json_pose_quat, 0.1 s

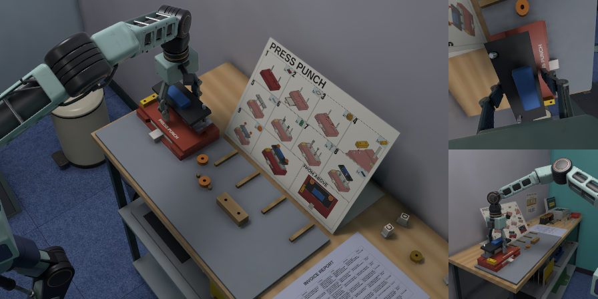R 608 135 80, -1 0 -100, -99 -16 1, 88. Base. Camera 210 -821 1117, 31 56 -76, 87 -49 0
{"arm": {"position": [0.608, 0.135, 0.080], "rotation": [0.002, 0.761, -0.649, -0.003], "gripper": 0.088}, "base": [0.000, 0.000, 0.000]}

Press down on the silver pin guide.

{"arm": {"position": [0.605, 0.135, 0.076], "rotation": [0.002, 0.760, -0.649, -0.003]}}
